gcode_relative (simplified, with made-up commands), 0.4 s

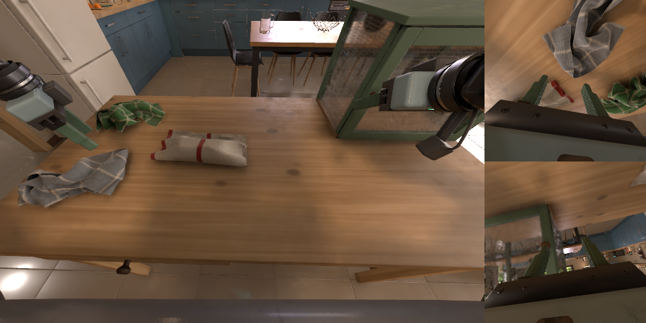R 539 -286 1008, 76 1 -64, -1 100 1, 63. L 517 370 938, 12 -15 -98, 77 64 -1, 66. Base. Head 0 50. Camera 224 -1 1193, 64 0 -77, 0 -100 0

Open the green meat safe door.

M100 (base) -6.3 -44.9 0.1
